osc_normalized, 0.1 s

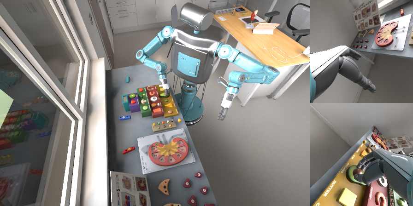R 390 -47 59, 0 0 -100, 65 76 0, 19, tips 15 28 124, 24 61 125, 6 63 125. L 459 406 243, 0 0 -100, -96 -26 0, 96, tips 15 12 123, 21 -106 124, 4 -106 125. Base. Camera 1118 420 1032, -47 -39 -79, -60 80 -4

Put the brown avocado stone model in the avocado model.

[0.000, 0.000, -0.007, 0.000, 0.000, 0.000, 0.93, 0.000, 0.000, 0.000, 0.000, 0.000, 0.000, 0.000, 0.000, 0.000, 0.000, 0.000, 0.000, 0.000, 0.000, 0.000, -1.00, 0.000, 0.000, 0.000, 0.000, 0.000, 0.000, 0.000, 0.000, 0.000, 0.000, 0.000, 0.000]
